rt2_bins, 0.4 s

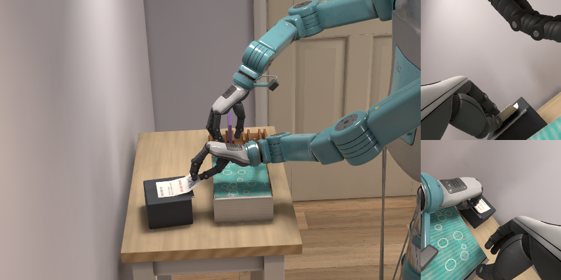R 546 -132 958, -4 5 -100, 96 28 -2, 30, tips 15 24 124, 21 69 126, 4 70 125. L 644 8 926, 72 6 -69, -69 -5 -72, 0, tips 16 -37 123, 21 -48 125, 4 -49 124. Base. Camera 687 1530 1798, -5 -89 -45, -100 8 -4

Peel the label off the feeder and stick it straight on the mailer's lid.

0 128 128 128 128 128 128 174 128 128 128 128 128 128 128 128 128 114 124 164 128 111 118 255 128 124 127 128 131 127 128 129 128 128 128 128
